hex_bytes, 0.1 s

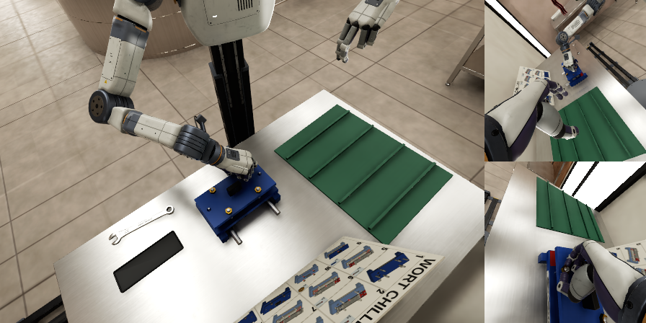R -73 663 420, -1 100 0, 99 1 12, 4, tips 18 33 105, 18 60 108, 7 44 72, -10 40 63, -21 39 57. L 245 398 609, 0 100 0, 78 0 63, 70, tips 15 -5 125, 24 -89 125, 6 -89 125, -10 -40 66, -22 -40 59. Base. Camera 745, -9 82 57, 99 10 0

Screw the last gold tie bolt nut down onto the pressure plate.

7FD7F98027FD802AA5FFF8008008008008008008008007F48007FF7F080080080080080080080080080044A800800800800800800800800800800800800800800800800800800
